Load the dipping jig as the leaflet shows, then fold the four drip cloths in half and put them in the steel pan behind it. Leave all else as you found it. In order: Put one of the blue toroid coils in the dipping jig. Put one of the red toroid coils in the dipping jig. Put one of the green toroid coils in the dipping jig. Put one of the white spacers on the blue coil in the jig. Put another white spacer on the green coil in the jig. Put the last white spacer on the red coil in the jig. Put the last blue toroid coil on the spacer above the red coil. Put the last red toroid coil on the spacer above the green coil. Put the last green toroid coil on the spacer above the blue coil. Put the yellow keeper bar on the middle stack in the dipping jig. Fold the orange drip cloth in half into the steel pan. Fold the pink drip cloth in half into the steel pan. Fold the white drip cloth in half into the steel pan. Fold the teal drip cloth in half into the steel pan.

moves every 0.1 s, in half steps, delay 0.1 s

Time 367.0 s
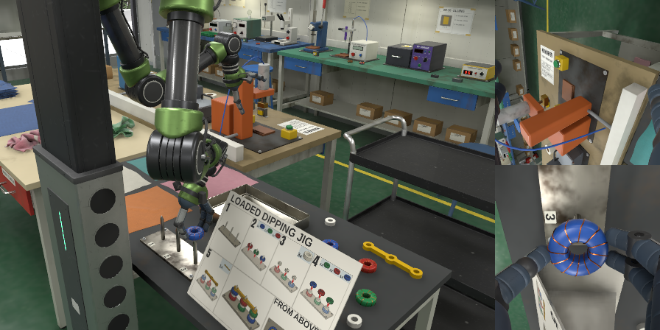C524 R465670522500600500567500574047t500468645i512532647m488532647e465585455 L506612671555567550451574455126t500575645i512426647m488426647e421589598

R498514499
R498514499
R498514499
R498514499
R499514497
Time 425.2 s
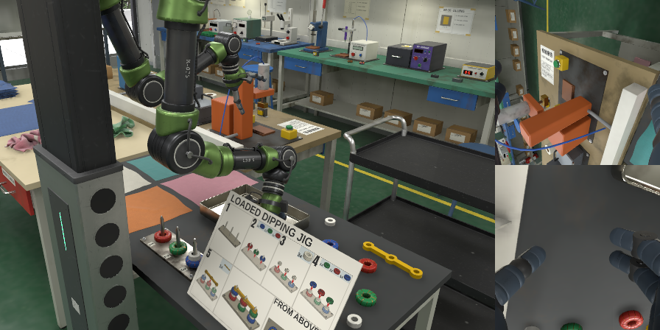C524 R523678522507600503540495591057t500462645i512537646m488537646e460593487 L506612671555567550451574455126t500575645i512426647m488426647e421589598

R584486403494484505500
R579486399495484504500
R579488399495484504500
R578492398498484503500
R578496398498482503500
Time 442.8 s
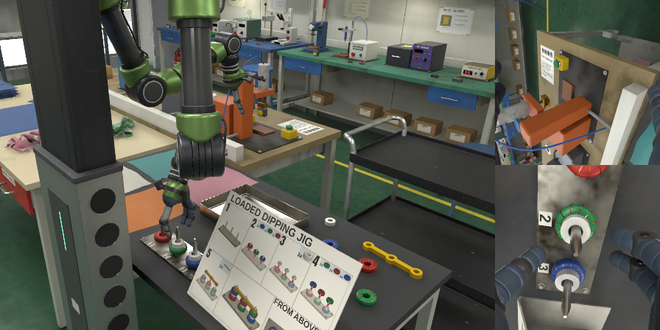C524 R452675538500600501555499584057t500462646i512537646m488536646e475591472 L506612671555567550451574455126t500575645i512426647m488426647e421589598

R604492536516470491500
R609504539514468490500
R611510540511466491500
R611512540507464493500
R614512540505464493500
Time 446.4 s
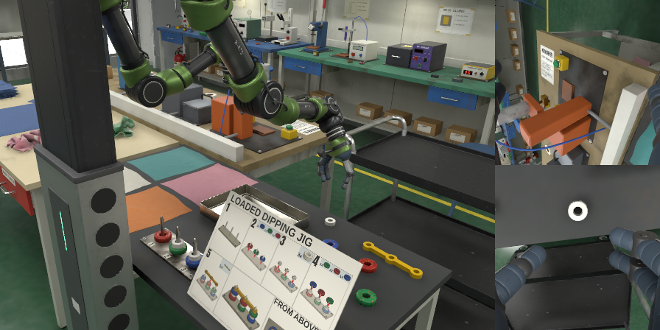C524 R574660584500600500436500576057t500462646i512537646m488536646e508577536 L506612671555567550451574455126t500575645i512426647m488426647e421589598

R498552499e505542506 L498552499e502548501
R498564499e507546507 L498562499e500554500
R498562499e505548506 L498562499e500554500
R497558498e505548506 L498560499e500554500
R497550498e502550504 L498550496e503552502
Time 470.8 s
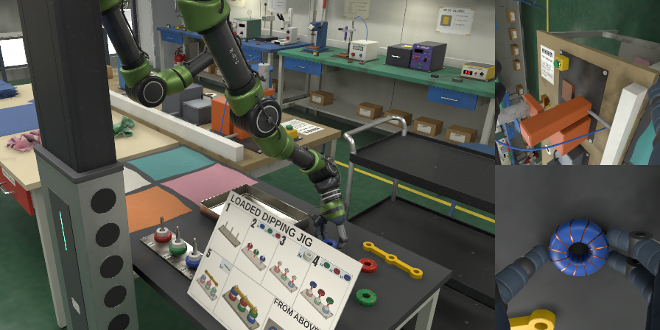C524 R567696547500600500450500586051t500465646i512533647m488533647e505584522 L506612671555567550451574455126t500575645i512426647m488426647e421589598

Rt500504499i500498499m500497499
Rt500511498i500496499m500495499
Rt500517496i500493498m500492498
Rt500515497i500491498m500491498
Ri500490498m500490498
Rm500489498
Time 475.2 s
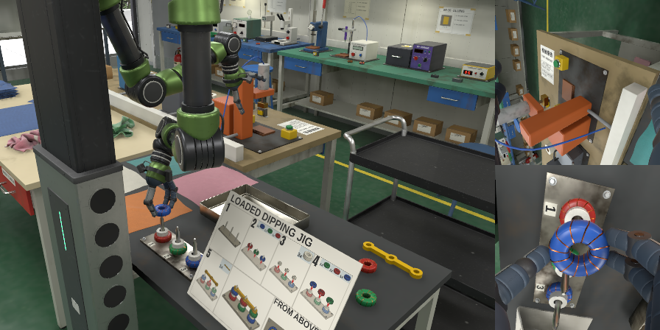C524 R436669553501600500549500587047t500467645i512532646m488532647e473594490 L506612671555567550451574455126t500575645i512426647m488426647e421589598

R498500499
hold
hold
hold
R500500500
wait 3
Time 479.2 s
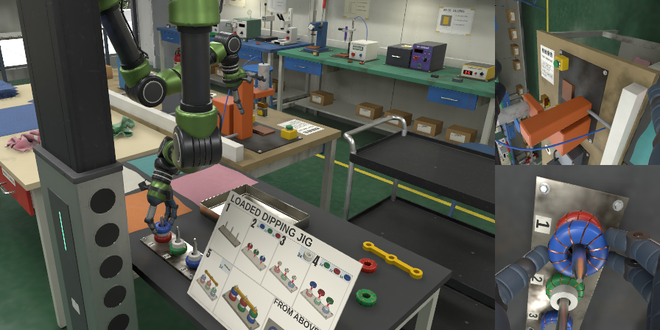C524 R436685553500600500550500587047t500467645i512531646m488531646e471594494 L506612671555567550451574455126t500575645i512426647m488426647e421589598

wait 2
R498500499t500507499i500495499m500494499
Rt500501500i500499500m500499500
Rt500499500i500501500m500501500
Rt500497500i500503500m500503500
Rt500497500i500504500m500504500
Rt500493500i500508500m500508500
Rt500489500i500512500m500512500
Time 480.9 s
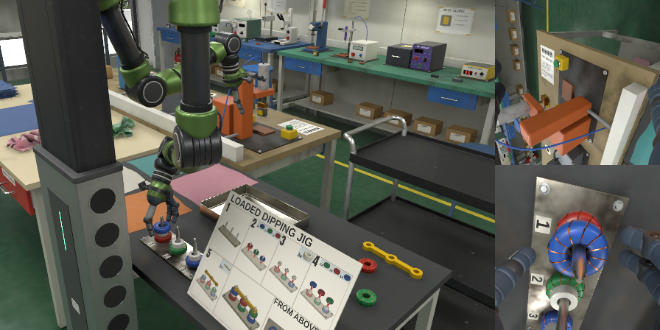C524 R436685553500600500550500587076t500453645i512546646m488546646e471594494 L506612671555567550451574455126t500575645i512426647m488426647e421589598

R501456498
R511432498503498499500
R527424497506494499500
R559440495511486498500
R591466492517478497500
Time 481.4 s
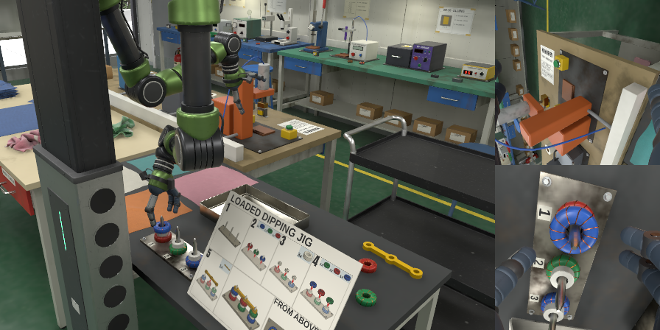C524 R439674553500600502548498588076t500453645i512546646m488546646e473594490 L506612671555567550451574455126t500575645i512426647m488426647e421589598

R613488491518472495500
R622500489516468494500
R622506485512466494500
R621510479510464492500
R621512476506464492500
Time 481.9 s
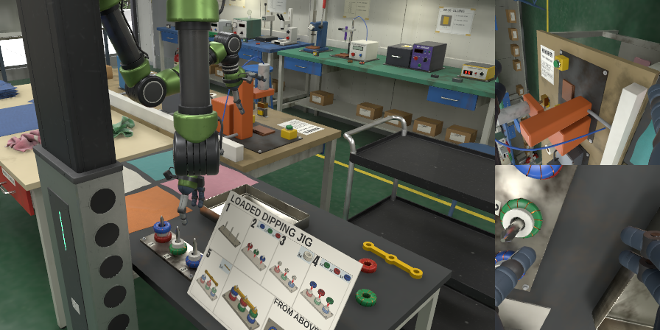C524 R462672552500599513529487595076t500453645i512546646m488546646e472593479 L506612671555567550451574455126t500575645i512426647m488426647e421589598

R621514472503462492500
R621514472500462493500
R621514469497462493500
R620512471497464493500
R621508472495464494500
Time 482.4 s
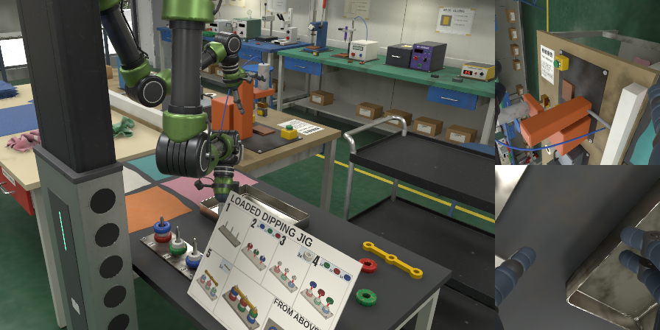C524 R487675547499599515503485599076t500453645i512546646m488546646e466592476 L506611671555567550451574455126t500575645i512426647m488426647e421589598

R623506473495464494500
R622502475492464494500
R622500475492466494500
R622496475492466494500
R623494473492466494500
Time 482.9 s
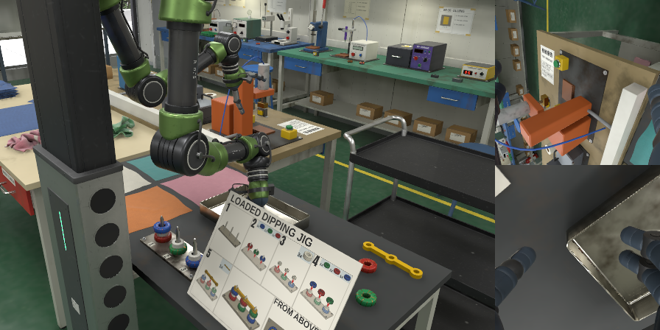C524 R512676542498599511478489597076t500453645i512546646m488546646e463593483 L506612671555567550451574455126t500575645i512426647m488426647e421589598

R623492470492466494500
R621490469492466497500
R621488469492466497500
R622486468494464498500
R622486468494462498500
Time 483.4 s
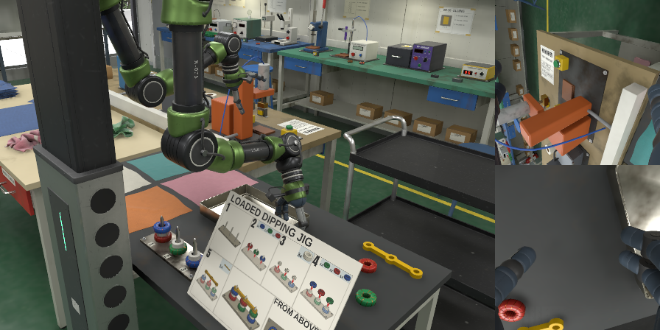C524 R537674536498600506455494589076t500453645i512546646m488546646e467594492 L506612671555567550451574455126t500575645i512426647m488426647e421589598

R622490468494462498500
R622496468495462497500
R621506469495462497500
R621516469496464495500
R617528471496464495500
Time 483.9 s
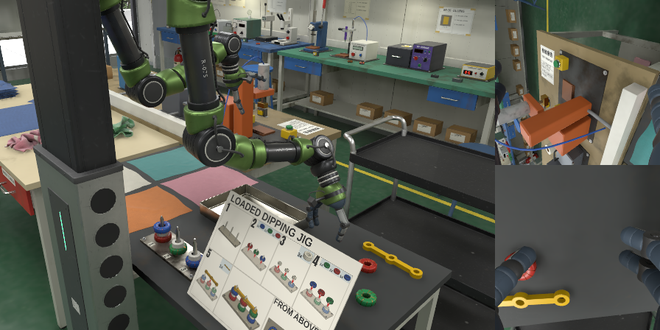C524 R562673529497600502433497574076t500453645i512546646m488546646e478594500 L506612671555567550451574455126t500575645i512426647m488426647e421589598

R613538471496466495500
R607550472499466494500
R600558472501468496500
R580556475502472497500
R557548481501478498500
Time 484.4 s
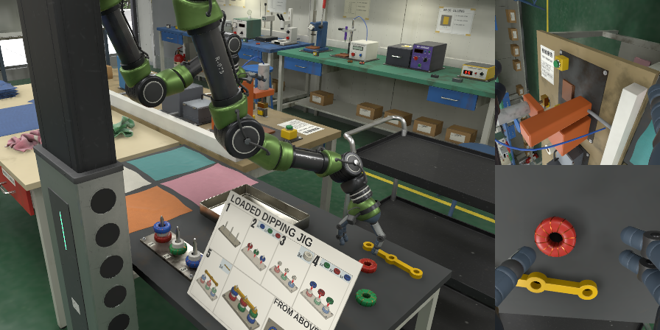C524 R585683523499600500417499556076t500453645i512546646m488546646e495591505 L506612671555567550451574455126t500575645i512426647m488426647e421589598

R532530488
R513514495501494498500
hold
hold
hold
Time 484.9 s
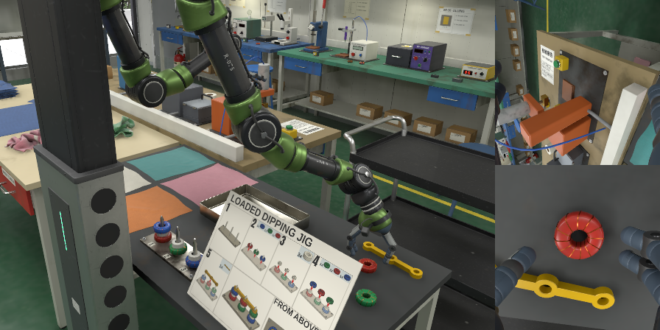C524 R591688521500600500413500550076t500453645i512546646m488546646e505587507 L506611670555567550451574455126t500575645i512426647m488426647e421589598

hold
R498500499
R498506499
R498510499
R497512501
R497512501
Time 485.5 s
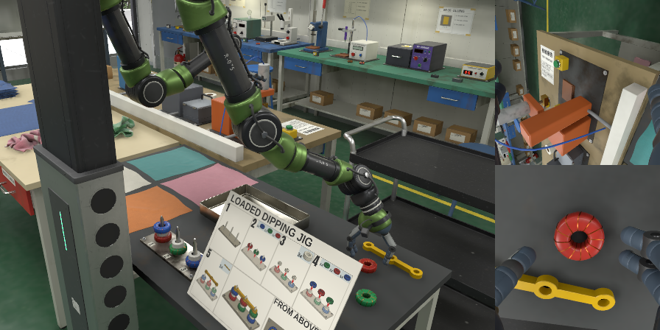C524 R591689521500600500413500550076t500453645i512546646m488546646e506587507 L506612670555567550451574455126t500575645i512426647m488426647e421589598

R497512501
R498512499
R498512499
R498512499
R497512501
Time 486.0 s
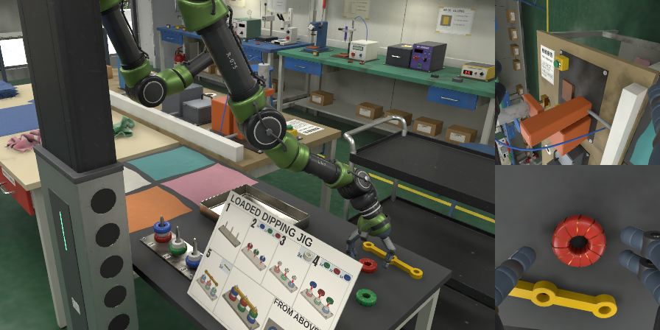C524 R591692521500600500413500550076t500453645i512546646m488546646e509586508 L506611670555567550451574455126t500575645i512426647m488426647e421589598

R497514501498500499500
R497512501
R497510501
hold
hold
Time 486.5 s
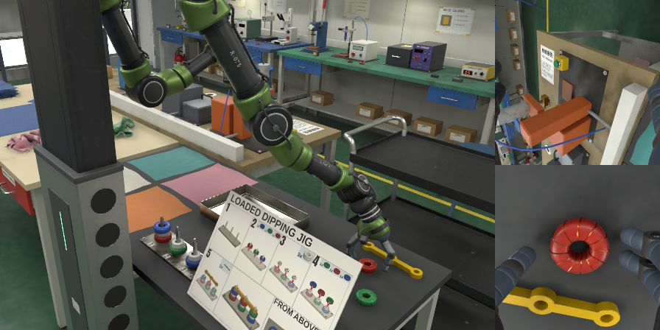C524 R591695521500600500413500550076t500453645i512546646m488546646e512584509 L506611670555567550451574455126t500575645i512426647m488426647e421589598

hold
R498498499
hold
Rt500505500i500495500m500494500
hold
Rt500505500i500495500
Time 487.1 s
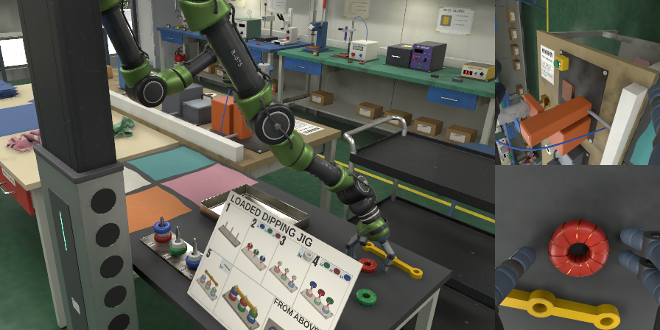C524 R591696521500600500413500550075t500453645i512545646m488545646e513583510 L506611670555567550451574455126t500575645i512426647m488426647e421589598

Rt500505500i500495500m500495500
Rt500505500i500495500m500495500
Rt500505500i500495500m500495500
Rt500505500i500495500m500495500
Rt500505500i500495500m500495500
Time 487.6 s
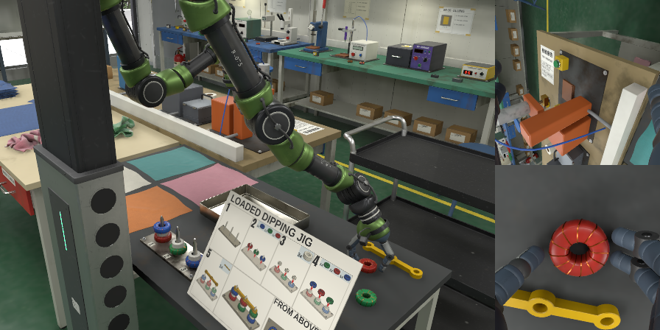C524 R591696521500600500413500550059t500461645i512538646m488537646e513583510 L506611670555567550451574455126t500575645i512426647m488426647e421589598

Rt500505500i500495500m500495500
Rt500505500i500495500m500500501
Rt500500501i500495500m500501500
Rt500504500i500498500m500497500
Rt500509498i500494499m500493499
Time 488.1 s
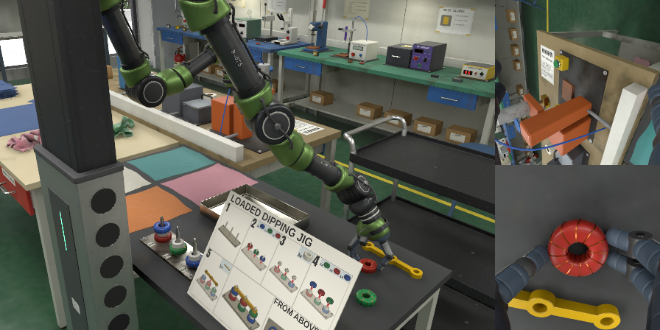C524 R591696521500600500413500550050t500466646i512533647m488534647e513583510 L506611670555567550451574455126t500575645i512426647m488426647e421589598

Rt500514496i500490498m500489498
hold
Rt500513497i500488498m500489498
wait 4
R496496499
R496494499
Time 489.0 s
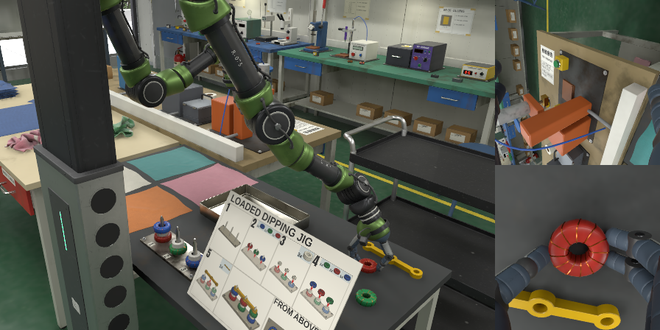C524 R591696521500600500413500550047t500468645i512533647m488532646e513583510 L506611670555567550451574455126t500575645i512426647m488426647e421589598

hold
hold
hold
R498478499
R494456501500502500500
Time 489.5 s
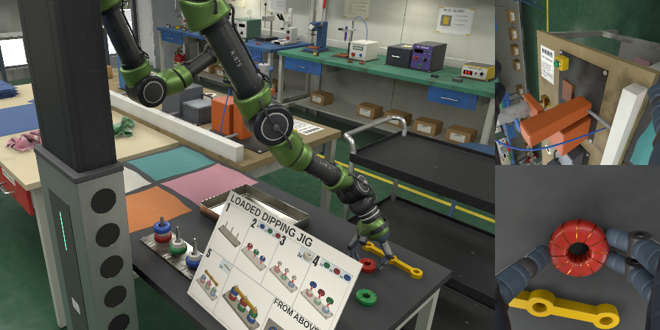C524 R591695521500600500413500550047t500468645i512533647m488532646e512584509 L506611670555567550451574455126t500575645i512426647m488426647e421589598

R476434503500510500500
R454420510498520499500
R428422513500530500500
R410430518500534500500
R400444518502536501500
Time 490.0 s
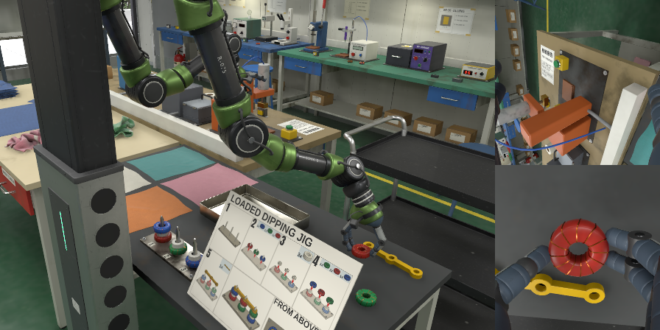C524 R583682523501600499420501560047t500468645i512533647m488532646e497590506 L506611670555567550451574455126t500575645i512426647m488426647e421589598

R394456519503538502500
R390468519503538502500
R387478519503538502500
R385488518504538501500
R385496518504540501500
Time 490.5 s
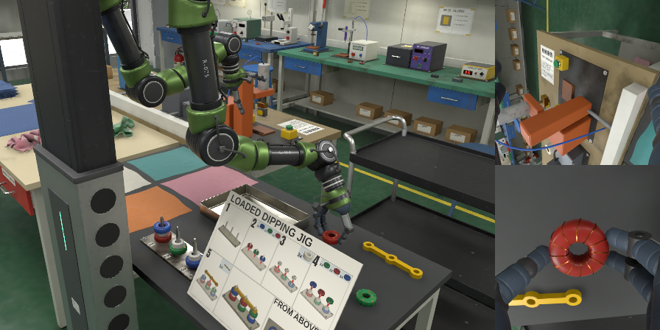C524 R561675527500600501438499579047t500468645i512533647m488532646e479594500 L506612671555567550451574455126t500575645i512426647m488426647e421589598

R385502518504540501500
R385504518504540501500
R385506518504538501500
R385506518504536501500
R385506518503536502500
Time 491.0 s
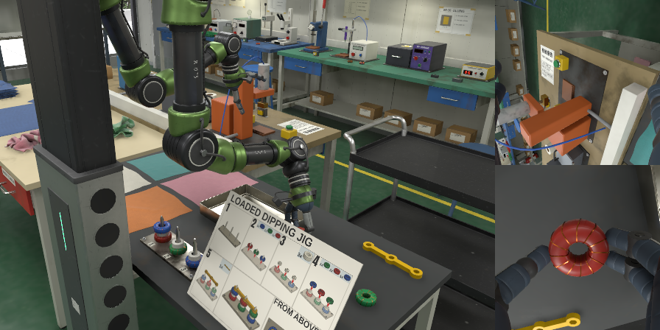C524 R538675531501600504463497593047t500468645i512533647m488532646e467594493 L506612671555567550451574455126t500575645i512426647m488426647e421589598

R385506515505536503500
R386504514506536502500
R386502514506536502500
R386500514506536502500
R386496511506536502500
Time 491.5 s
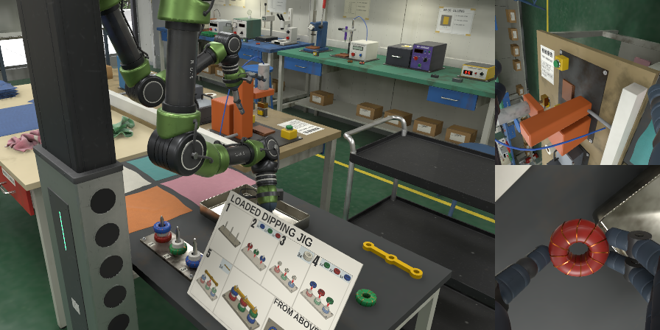C524 R514676534502600507488494599047t500468645i512533647m488532646e461593483 L506612671555567550451574455126t500575645i512426647m488426647e421589598

R384494510506536502500
R384490510508536503500
R384488510508536503500
R384484510508536503500
R385482508507538505500
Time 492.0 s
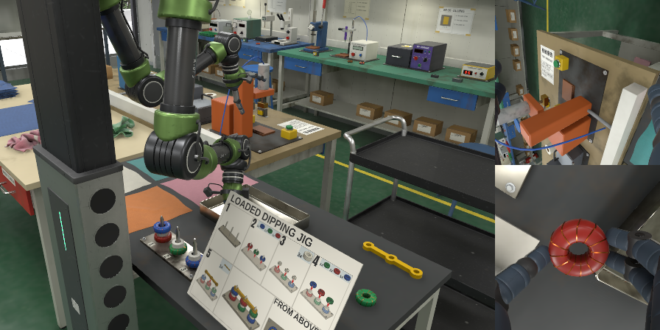C524 R491675537504599510513489598047t500468645i512533647m488532646e461591472 L506611671555567550451574455126t500575645i512426647m488426647e421589598

R383480504503538507500
R384480503499538509500
R384482500496538509500
R385484501490538510500
R387486502488536511500
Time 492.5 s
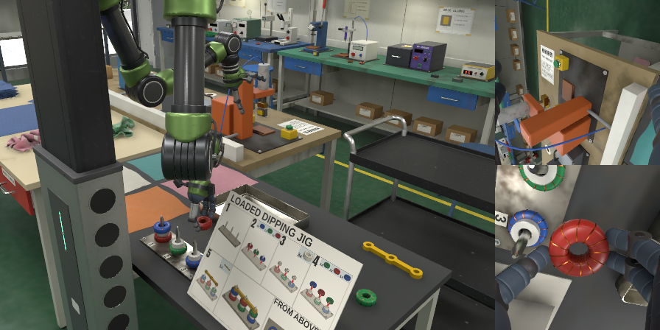C524 R467671537504600509539490591047t500468645i512533647m488532646e470590466 L506611671555567550451574455126t500575645i512426647m488426647e421589598

R403490503487530508500
R424494504488522506500
R454498503492514504500
R476498503
hold
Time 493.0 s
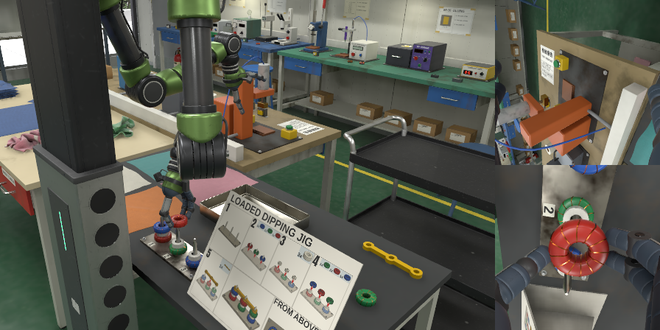C524 R451669538501600500555499583047t500468645i512533647m488532646e476591470 L506612671555567550451574455126t500575645i512426647m488426647e421589598

R496498499499500502500
hold
hold
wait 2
R500500500
R500502500
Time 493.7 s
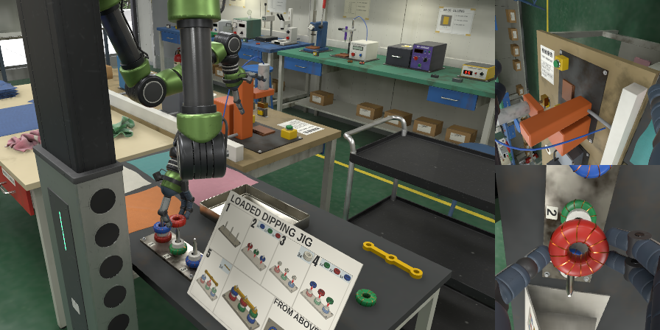C524 R450669538500600500555500583047t500468645i512533647m488532646e476591471 L506612671555567550451574455126t500575645i512426647m488426647e421589598

R500502500
hold
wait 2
R498502499
R499506497
R499510497
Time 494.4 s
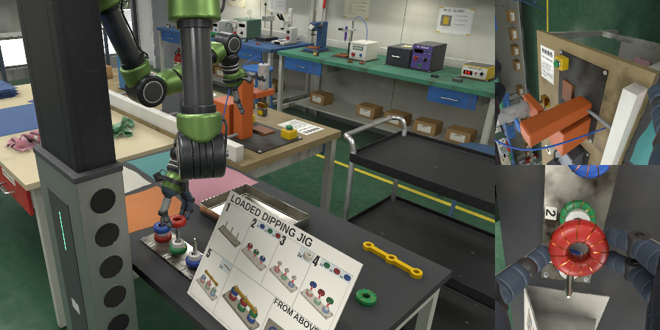C524 R450670538500600500555500583047t500468645i512533647m488532646e476591471 L506612671555567550451574455126t500575645i512426647m488426647e421589598

R499512497
R498514499
R498514499
R498514499
R498514499501502498500
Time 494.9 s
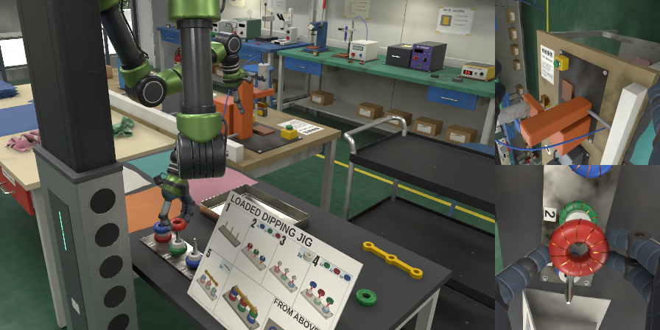C524 R451673538500600500555500583047t500468645i512533647m488532646e475591472 L506612671555567550451574455126t500575645i512426647m488426647e421589598

R498512499
R498512499
R498514499
R498514499
R498514499
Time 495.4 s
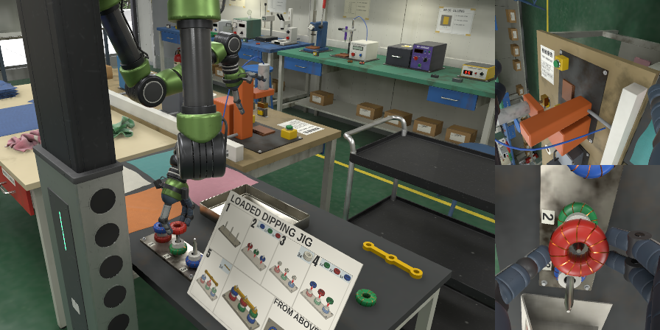C524 R450676538501600500556500583047t500468645i512533647m488532646e475591472 L506612671555567550451574455126t500575645i512426647m488426647e421589598

R499514497
R499514497
R498514499
R498512499
R498514499
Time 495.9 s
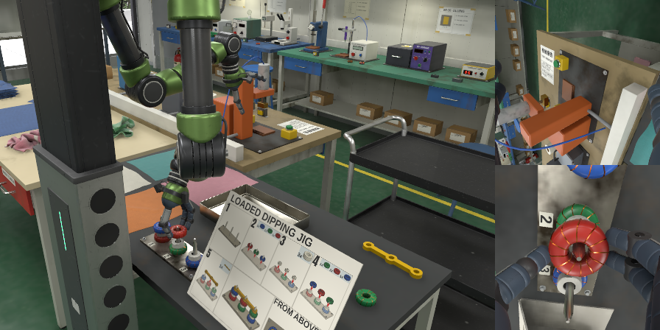C524 R451679538501600500556499583047t500468645i512533647m488532646e475592473 L506612671555567550451574455126t500575645i512426647m488426647e421589598

R498514499t500512498i500487497
R500514500
R498512499
R498512499
R498512499
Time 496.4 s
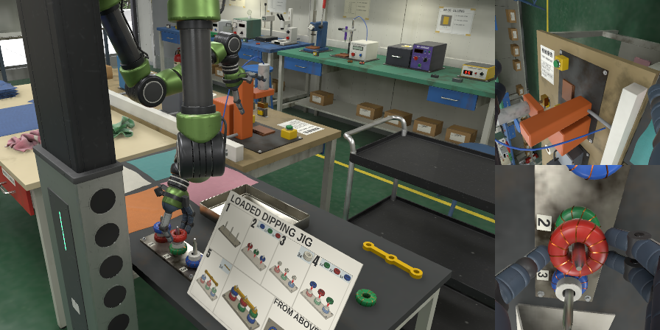C524 R451682538501600500556500583047t500468645i512532646m488531646e475592474 L506612671555567550451574455126t500575645i512426647m488426647e421589598

R498512499
R498512499
R498510499
R498510499
R499508497
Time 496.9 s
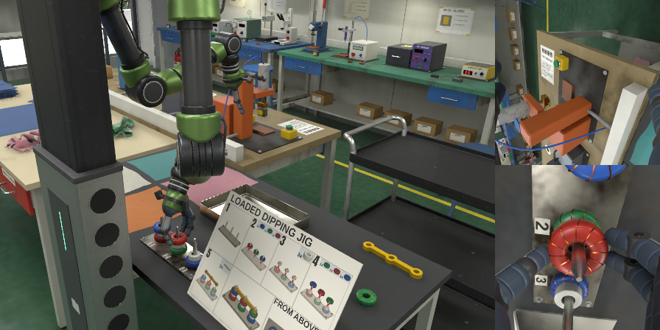C524 R450685538501600500556499583047t500468645i512532646m488531646e475592476 L506612671555567550451574455126t500575645i512426647m488426647e421589598

R498498499
R499498497
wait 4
Rt500510498i500492498m500493499
Rt500503500i500497500m500498500
Rt500499500i500501500m500501500
Rt500498500i500502500m500502500
Rt500497500i500503500m500503500
Rt500496500i500504500m500504500
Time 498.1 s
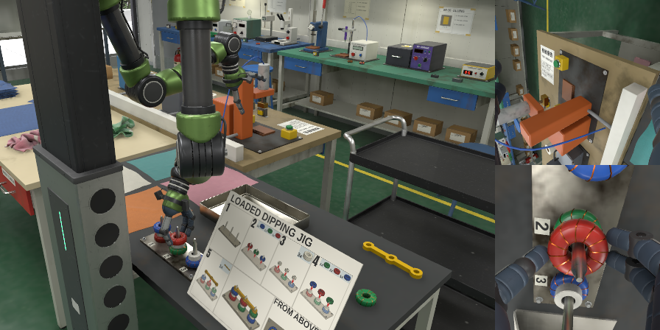C524 R450685538501600500556500583051t500465645i512534646m488533647e475592476 L506612671555567550451574455126t500575645i512426647m488426647e421589598

Rt500488500i500511500m500512500
Ri500511500m500512500
hold
hold
hold
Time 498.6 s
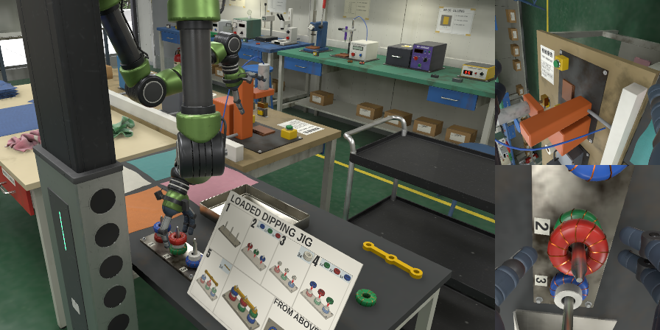C524 R450685538501600500556500583075t500454645i512546647m488546647e475592476 L506612671555567550451574455126t500575645i512426647m488426647e421589598

Rt500499500
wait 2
R499480497
R501458498
R509432497502498501500
R526424498504498501500
R556442497507494497500
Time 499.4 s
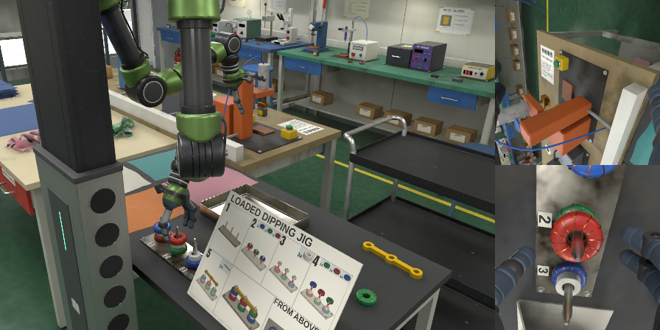C524 R451678538500600501556499583076t500453645i512546646m488546647e475592473 L506612671555567550451574455126t500575645i512426647m488426647e421589598

R586470499511490495500
R609494497510486492500
R619508497510486492500
R620516495506484492500
R621520491503484492500
